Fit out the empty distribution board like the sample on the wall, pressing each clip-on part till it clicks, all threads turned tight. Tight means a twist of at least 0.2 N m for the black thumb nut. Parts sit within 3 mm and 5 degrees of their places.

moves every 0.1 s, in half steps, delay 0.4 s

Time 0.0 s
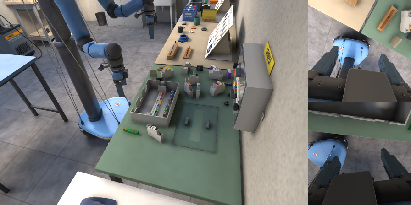C542 R443653451500600500501500400094e390609509 L484628568500600500501500400094e419594607

hold
B501499499
B503497497
R500500500 B507494495
L501500498 B511492492
B514489489
B517486487
B520483485
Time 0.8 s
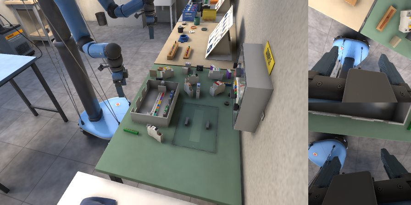C542 R443653449500600500500500400094e391609507 L485628566500600500500500400094e420594605

B523481482
B525479480
B527477478
B529475476
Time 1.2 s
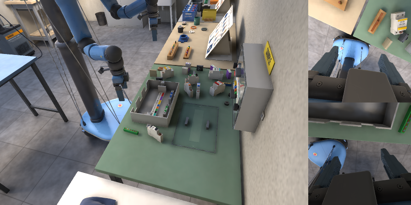C542 R446653440500600500496500400094e395609500 L492628555500600500496500400094e429594597

B532473475
B533472474
B534471473
B535470472
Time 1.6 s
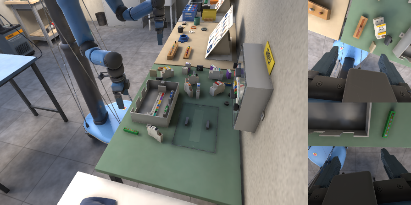C542 R448653424500600500490500401094e401609487 L501628535500600500489500401094e441594582

B536469471
B536469471
B536469471
B536469471
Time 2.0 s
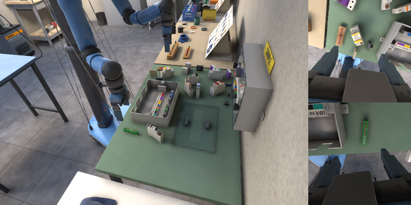C542 R449653403500600500481500402094e408609470 L512628510500600500481500402094e456594561

B536470471
B535471472
B533472473
B532473475
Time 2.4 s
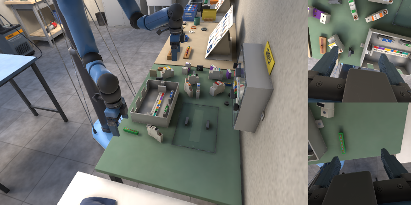C542 R449653381500600500473500404094e414609452 L521628482500600500472500404094e469594538

B530474476
B528476478
B526478479
B523481482
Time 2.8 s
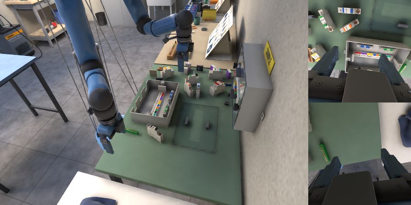C542 R447654361500600500465500406094e418609434 L527628455500600500465500406094e480594516

B520483484
B517486486
B515488488
B512491491
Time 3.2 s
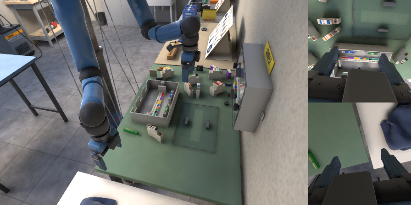C542 R444654345500600500459500409094e420609421 L530628434500600500459500409094e487594498

B508493494
B504496497
hold
hold
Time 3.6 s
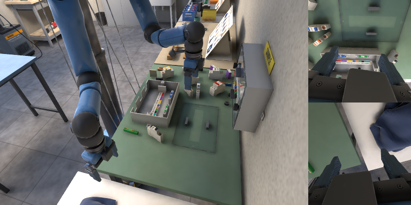C542 R442654337500600500456500410094e420609413 L531628423500600500455500410094e491594488

L514508521500506500466
L535522538500512500500
L556536554500518500500
L567544565500522500500
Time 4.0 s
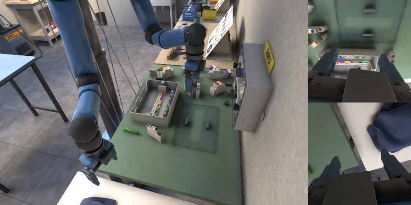C542 R441654335500600500455500411094e421609411 L531628421500600500455500411094e491594486

L573548574500524500500
L574548578500526500500
L572546578500526500500
L572546578499524498500
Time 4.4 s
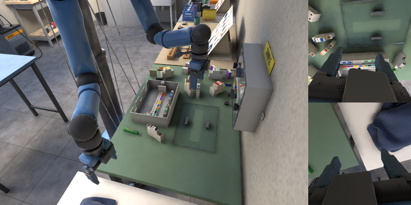C542 R441653336500600500455500411094e420609412 L542635432500600500444500417061e494597493

L574548576499524498500
L574548576500526500500
L571544572500526500500
L566542567499522498500
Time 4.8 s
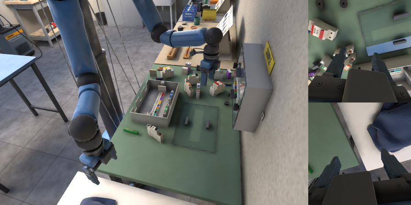C542 R441653336500600500455500411094e420609411 L558646449500600500429500429060e499599501

L554532554501518498500
L534520536501512498500
L517510516
L505502505
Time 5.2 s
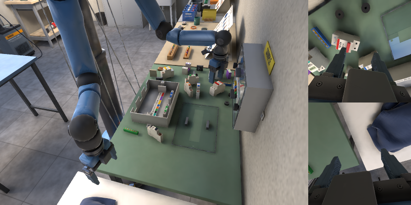C542 R441653336500600500455500411094e421609411 L574656465499600499417499444060e506597507

L500498500
L498498499500500500500
L498504499
L498524499500502500500
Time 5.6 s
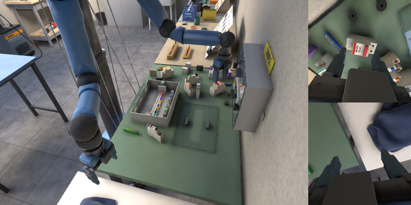C542 R441653336500600500455500411094e421609411 L579659470500600500414500448060e509596508

L495544497500504500500
L495548497
L497538497500502500472
L498522499
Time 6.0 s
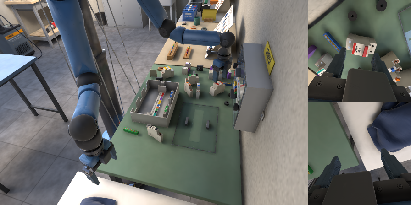C542 R441653336500600500455500411094e421609411 L578662469500600500414500449060e509596508

hold
hold
hold
hold
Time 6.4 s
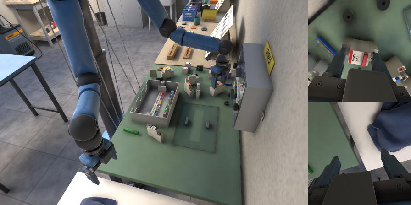C542 R441653336500600500455500411094e421609411 L578670469500600500413500451060e509595507

hold
hold
L500494500
L500474500
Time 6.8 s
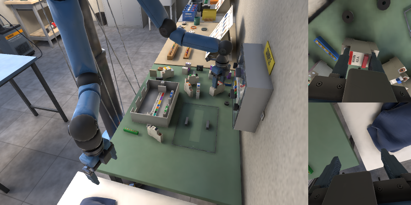C542 R441653336500600500455500411094e421609411 L578670469500600500413500451044e509595507

L498448501
L484422500500504500500
L465406501500510500500
L434420501500518500500
L405446500500526500500
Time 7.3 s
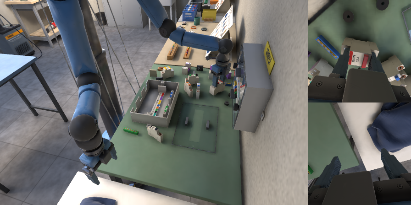C542 R441653336500600500455500411094e421609411 L578665469500600500413500451044e508596508

L388474501500532500500
L384492500501534502500
L382500500501534502500
L382500500501534502500
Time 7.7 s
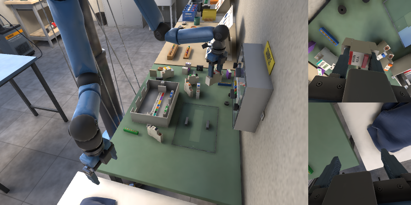C542 R441653336500600500455500411094e421609411 L564648469501600500408501462044e497603511

L380500501500534500500
L380500501498532501500
L381500503498532501500
L383500502498534501500
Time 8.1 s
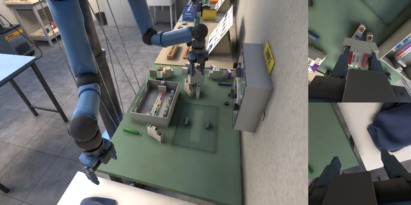C542 R441653336500600500455500411094e420609411 L539647469500600500401500486044e480610519

L386500501500534500500
L394502499500530500500
L417500499501524502500
L444500500501516502500
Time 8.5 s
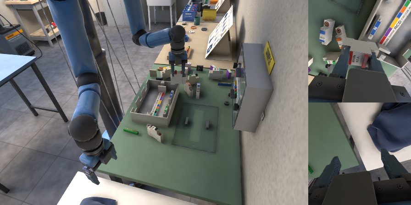C542 R441653336500600500455500411094e421609411 L513647470501600499401501511044e465613530

L473500499501508502500
hold
hold
L500500500
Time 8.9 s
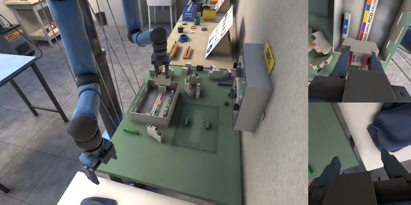C542 R441653336500600500455500411094e421609411 L495647470501600499404501528044e460613538

hold
L498498501
hold
L498498499
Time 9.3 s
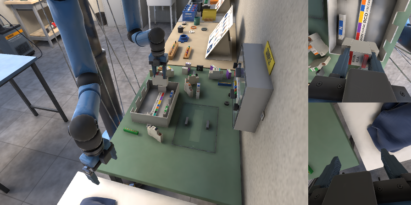C542 R441653336500600500455500411094e421609411 L494647470500600499404501529044e460613538

hold
hold
hold
L500526500502500499500
L502552499
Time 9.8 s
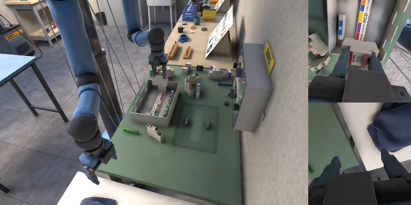C542 R441653336500600500455500411094e421609411 L494647469500600499404501529044e460613538

L500566500502500501500
L501566502
L501556502
L501540504
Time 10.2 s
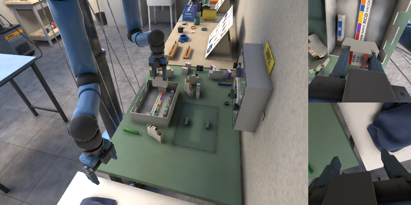C542 R441653336500600500455500411094e421609411 L494653469500600500404500529044e459613539

L501528504
L499522502
L498518501
L500520500
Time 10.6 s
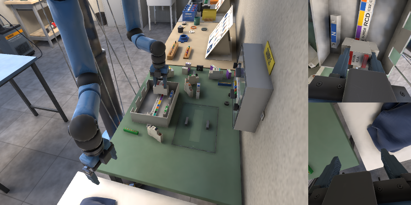C542 R441653336500600500455500411094e421609411 L494666470500600501404499529044e459613540

L500528500
L500536500
hold
L500536500
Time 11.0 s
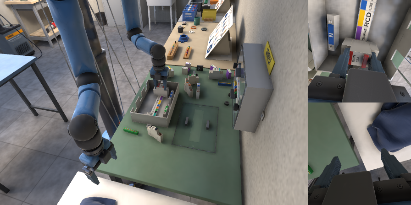C542 R441653336500600500455500411094e421609411 L494668470500600501404500529044e458613540

hold
hold
L500520500500500500512
L500506500
L500502500
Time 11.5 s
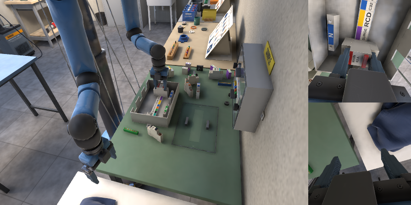C542 R441653336500600500455500411094e420609412 L494668470500600501404500529044e459613540

hold
L500500500
L498496501
L498496501
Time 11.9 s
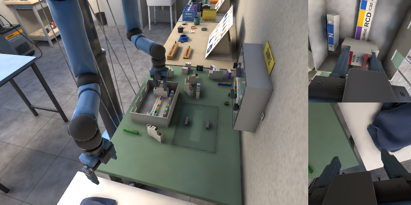C542 R441653336500600500455500411094e420609411 L494668470500600500404500529044e458613541

L500492500
L502472501500498500500
L506448507500494500538
L522434529500482500500
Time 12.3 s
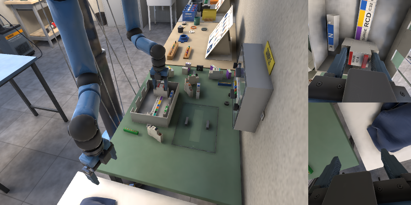C542 R441653336500600500455500411094e421609411 L494668470500600500404500529056e458613541

L539434554500468500500
L555464574500454500500
L565498588500444500500
L569518596502438499500
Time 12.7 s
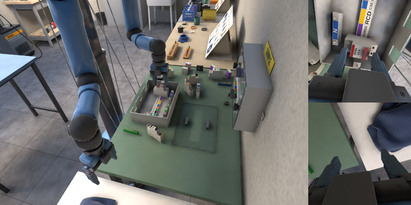C542 R441653336500600500455500411094e421609411 L497658472500600500403500523056e458613541

L571524595502438499500
L571526595500440500500
L569528596502440499500
L571528595502440499500
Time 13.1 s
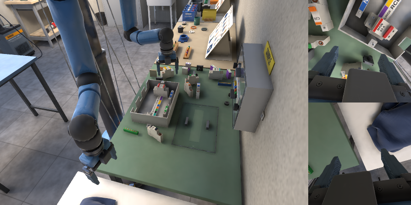C542 R441653336500600500455500411094e421609411 L510655490500600500401500483094e452612543

L571526595502440499500
L568526592501442498500
L562524587502446499500
L551518567502456499500
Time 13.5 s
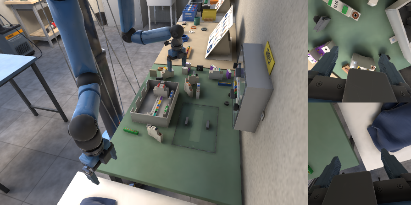C542 R441653336500600500455500411094e420609411 L525661511499600500419499442094e451612537

L535512547502470499500
L517508524502484499500
hold
hold
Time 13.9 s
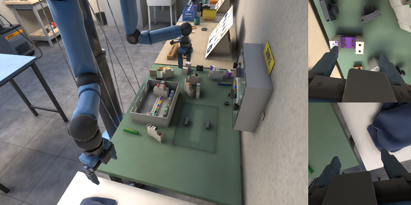C542 R441653336500600500455500411094e420609411 L539665529499600499447499415094e459613533

hold
hold
hold
L504500501
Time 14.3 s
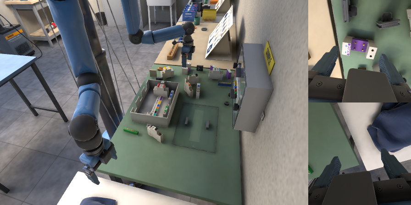C542 R441653336500600500455500411094e421609411 L541666532499600500453500412094e461613533

hold
hold
hold
L498522501
L496542501499500498500
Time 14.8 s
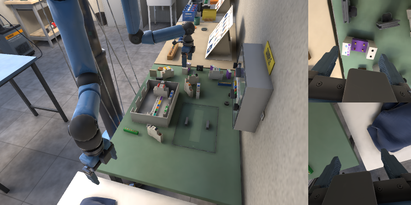C542 R441653336500600500455500411094e421609411 L541666532500600500453500412094e462613533

L496546501
L498538501500498500479
L500522500
hold
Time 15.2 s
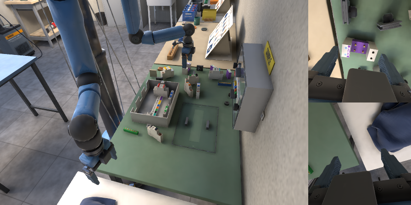C542 R441653336500600500455500411094e421609411 L541671532500600500453500412094e461613533

hold
hold
hold
L500494500
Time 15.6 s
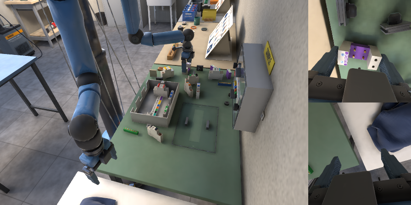C542 R441653336500600500455500411094e421609411 L541676532500600500454500411085e461613533

L500470500
L498442499500502500500
L491414488500508500500
L480400472500516500500
L460416444500530500500
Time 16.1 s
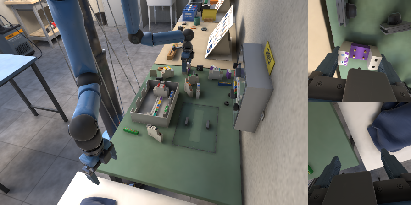C542 R441653336500600500455500411094e421609411 L541675532500600500454500411084e461613533

L441446418500546500500
L433474402500554500500
L429492397499556502500
L427500397499558502500
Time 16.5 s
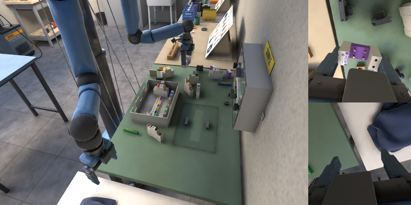C542 R441653336500600500455500411094e421609411 L538657527501600500446501416084e458613534

L429502397498558501500
L429502397498558501500
L429500397499558502500
L429500397499558502500
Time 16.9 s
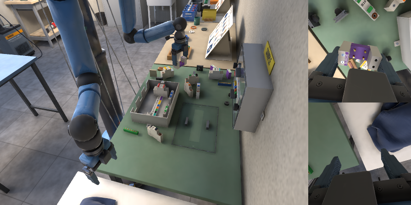C542 R441653336500600500455500411094e421609411 L523652506501600501417501444084e452612539

L432502398501556502500
L436502405500552500500
L443504418498546501500
L456508435499536502500
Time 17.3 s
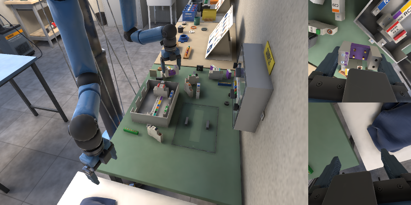C542 R441653336500600500455500411094e421609411 L508652484501600500401501484084e456613541

L467512453499526502500
L483508476
L496502493500504500500
hold
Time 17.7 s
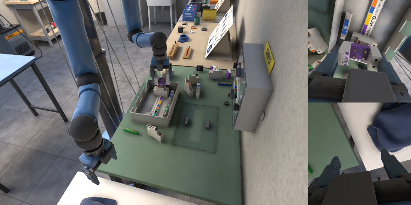C542 R441653336500600500455500411094e421609411 L495652465501600500402501521084e462613534

L498500501
L498504501
L501526502
L501550504
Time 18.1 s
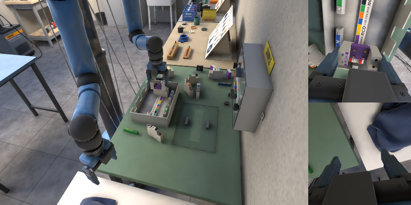C542 R441653336500600500455500411094e421609411 L492654460500600500404500529084e462613533

L501564502
L501566502
L501554502
L501538502
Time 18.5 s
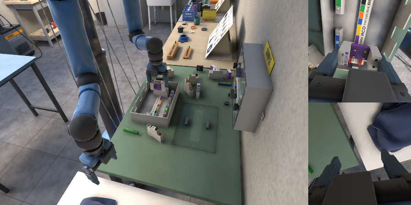C542 R441653336500600500455500411094e421609411 L491658460500600500404500529084e462613534

L501526502
L501522502
L501520502
L500518500
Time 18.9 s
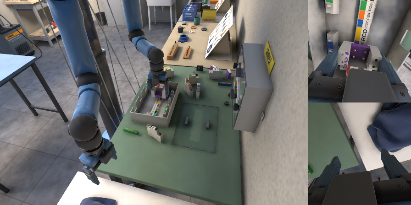C542 R441653336500600500455500411094e421609411 L492671461500600500404500529084e461613535

L500526500
L500532500
L500534500
L500532500500500500510
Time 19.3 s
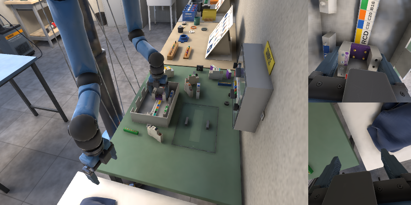C542 R441653336500600500455500411094e421609411 L492675461500600500404500529084e461613535

L500518500
L500504500
L498500501
hold
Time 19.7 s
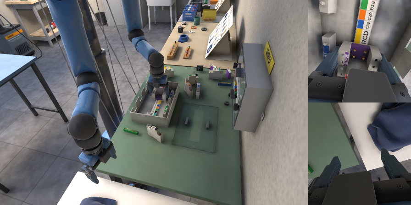C542 R441653336500600500455500411094e421609412 L492675461500600500404500529084e462613534

hold
hold
hold
hold
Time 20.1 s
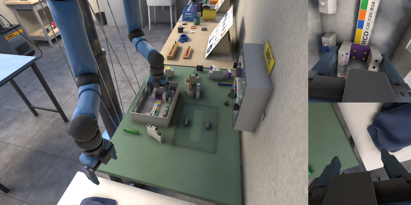C542 R441654335500600500455500411094e421609411 L492675461500600500404500529094e461613535

hold
L502470499
L504438501500498500500
L514412507500492500500
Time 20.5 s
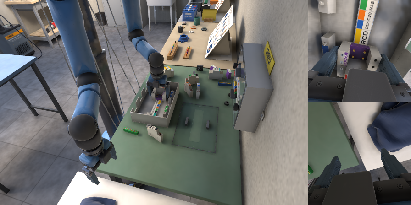C542 R441653336500600500455500411094e420609411 L491675461500600500404500529094e461613535

L533400514500484500500
L567424528499468498500
L597462538499454496500
L614492546501446496500
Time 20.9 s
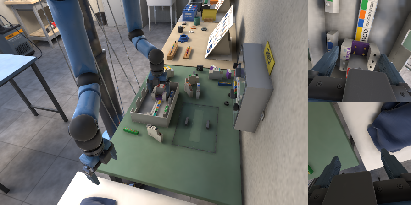C542 R441653336500600500455500411094e421609411 L492666461500600500404500528094e461613535

L621510549501442496500
L622518548499442496500
L621518549499442496500
L618518547498442494500
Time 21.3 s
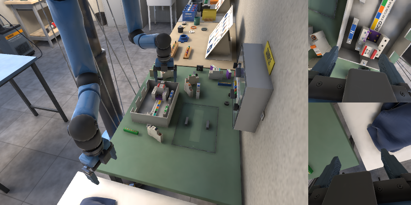C542 R441653336500600500455500411094e421609411 L508652468502600499400502502094e463613531

L621518549498442494500
L621518549497442495500
L621518549497442495500
L621518549497444495500
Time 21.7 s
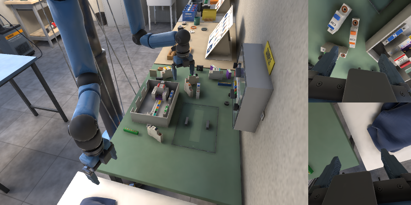C542 R441653336500600500455500411094e421609411 L534656478504600500409503459094e472612526

L621516549497444495500
L621516549495442495500
L619518549495442495500
L618518547495444495500
